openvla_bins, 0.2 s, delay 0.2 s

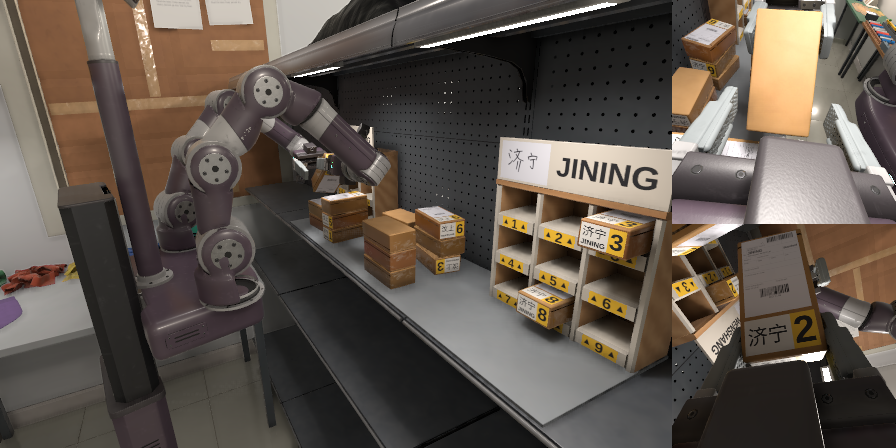R -4 -160 1034, -37 -17 92, -93 -1 -37, 73. L -41 -153 1115, 42 51 -75, -91 18 -38, 91. Base. Camera 423, -6 -95 -31

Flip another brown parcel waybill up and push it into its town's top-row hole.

148 140 105 105 147 195 190 135 112 144 137 114 109 247 128 128 128
